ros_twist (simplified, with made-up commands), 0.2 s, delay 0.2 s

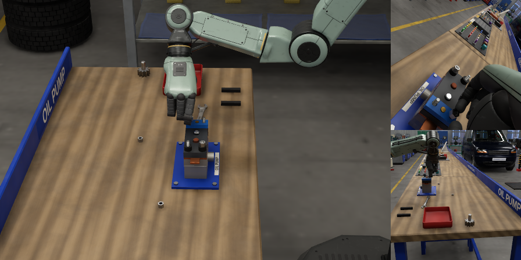R 582 54 929, 0 0 -100, -4 100 0, 5, tips 22 40 129, 23 76 131, 8 53 90, -13 48 80. Base. Camera 471 1494 1859, 5 -83 -56, -100 -5 -2

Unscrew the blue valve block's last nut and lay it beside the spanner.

twist: {linear: {x: 0.017, y: 0.030, z: -0.008}, angular: {x: 0.00, y: 0.00, z: 0.00}}
gripper: {position: 0.005}
thumb: {thumb_x: 0.000, thumb_y: 0.000, thumb_z: 0.000}
index: {index_x: 0.000, index_y: 0.000, index_z: 0.000}
middle: {middle_x: 0.000, middle_y: 0.000, middle_z: 0.000}
ring: {ring_x: 0.000, ring_y: 0.000, ring_z: 0.000}
cmd_vel: {linear: {x: 0.000, y: 0.000}, angular: {z: 0.00}}
